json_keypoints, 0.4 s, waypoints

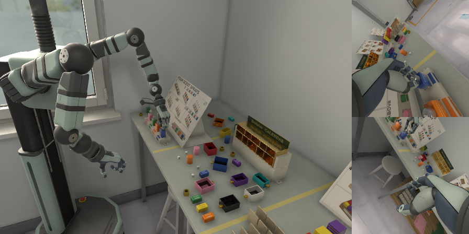R 383 -239 100, 0 -1 -100, 74 68 -1, 48, tips 13 9 105, 20 69 105, 6 70 105, -8 33 55. L 500 173 83, 0 0 -100, -65 76 0, 10, tips 12 -29 104, 20 -53 105, 4 -51 104, -9 -36 47. Base. Camera 710 -904 708, -11 88 -46, 99 14 2
{"right": {"points": [383.9, -238.2, 220.3, 358.5, -261.8, 100.5, 408.5, -215.9, 100.1], "thumb": [12.9, 8.8, 104.6], "index": [20.4, 69.0, 105.4], "middle": [5.8, 69.7, 105.5], "ring": [-8.4, 33.5, 55.1]}, "left": {"points": [500.0, 173.2, 203.3, 489.8, 184.4, 83.3, 509.7, 161.3, 83.4], "thumb": [12.1, -28.8, 103.8], "index": [20.3, -52.8, 105.3], "middle": [4.4, -50.9, 103.9], "ring": [-8.9, -36.3, 46.8]}, "base": [0.0, 0.0, 0.000]}

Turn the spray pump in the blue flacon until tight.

{"right": {"points": [383.8, -238.5, 220.2, 358.3, -262.3, 100.4, 408.7, -216.2, 100.0], "thumb": [13.0, 8.9, 104.6], "index": [20.3, 68.4, 105.4], "middle": [5.8, 69.8, 105.5], "ring": [-8.4, 33.6, 54.9]}, "left": {"points": [501.3, 172.4, 203.5, 501.6, 182.0, 83.5, 499.4, 161.6, 83.6], "thumb": [14.1, -43.7, 98.8], "index": [18.6, -41.6, 102.2], "middle": [5.4, -45.9, 101.9], "ring": [-8.8, -36.4, 46.7]}, "base": [0.0, 0.2, 0.000]}
